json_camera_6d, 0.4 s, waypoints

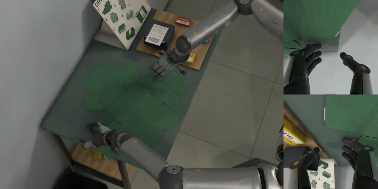R 91 -143 1864, -30 11 95, -56 78 -27, 61, tips 0 -40 145, 23 39 146, 0 39 147, -23 39 147. L -233 175 1686, -66 1 75, -56 65 -51, 50, tips 0 35 145, 23 -33 147, 0 -33 147, -23 -33 147. Base. Camera 2371, -5 -51 -86
{"right": {"position": [0.091, -0.143, 1.864], "rotation": [0.772, 0.610, 0.178, -0.559, 0.785, -0.268], "gripper": 0.061, "thumb": [0.000, -0.040, 0.145], "index": [0.023, 0.039, 0.146], "middle": [0.000, 0.039, 0.147], "ring": [-0.023, 0.039, 0.147]}, "left": {"position": [-0.233, 0.175, 1.686], "rotation": [0.495, 0.758, 0.426, -0.561, 0.653, -0.509], "gripper": 0.050, "thumb": [0.000, 0.035, 0.145], "index": [0.023, -0.033, 0.147], "middle": [0.000, -0.033, 0.147], "ring": [-0.023, -0.033, 0.147]}, "base": [0.000, 0.000, 0.000]}

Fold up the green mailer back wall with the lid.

{"right": {"position": [0.091, -0.134, 1.858], "rotation": [0.772, 0.610, 0.179, -0.559, 0.786, -0.266], "gripper": 0.062, "thumb": [0.000, -0.040, 0.144], "index": [0.023, 0.039, 0.147], "middle": [0.000, 0.039, 0.147], "ring": [-0.023, 0.039, 0.147]}, "left": {"position": [-0.223, 0.169, 1.689], "rotation": [0.492, 0.759, 0.427, -0.554, 0.651, -0.519], "gripper": 0.050, "thumb": [0.000, 0.034, 0.144], "index": [0.023, -0.033, 0.146], "middle": [0.000, -0.033, 0.146], "ring": [-0.023, -0.033, 0.146]}, "base": [0.000, -0.001, 0.000]}
